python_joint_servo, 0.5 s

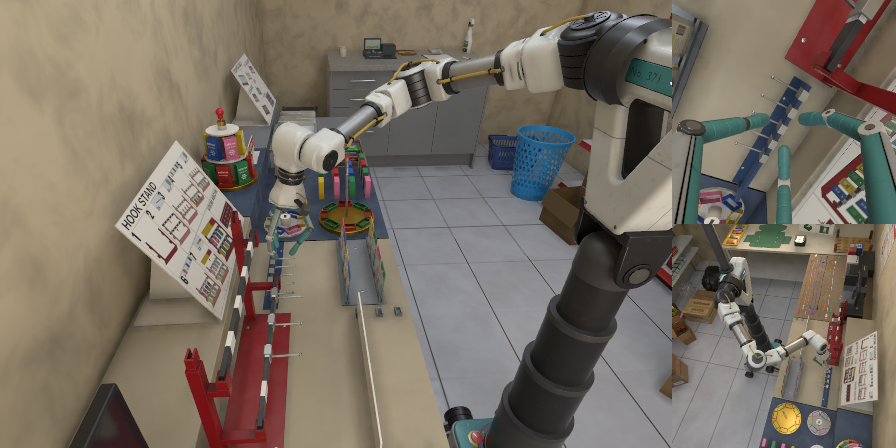R joints 64 49 -83 97 63 -72 50, 625 -279 153, 17 0 -99, 99 1 17, 39, tips 0 -26 200, 23 13 200, -23 13 200. Torso joints 523. Base. Camera 531 526 760, -5 -83 -55, -100 6 0
arm.servo_j([1.109, 0.856, -1.454, 1.686, 1.103, -1.263, 0.872])
arm.gripper.move(0.039)
arm.move_thumb(0.000, -0.026, 0.200)
arm.move_index(0.023, 0.013, 0.200)
arm.move_middle(-0.023, 0.013, 0.200)
torso.move(0.523)
base.move(0.000, 0.000, 0.000)

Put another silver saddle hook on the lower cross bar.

arm.servo_j([1.070, 0.824, -1.469, 1.332, 1.190, -1.085, 0.573])
arm.move_thumb(0.000, -0.025, 0.200)
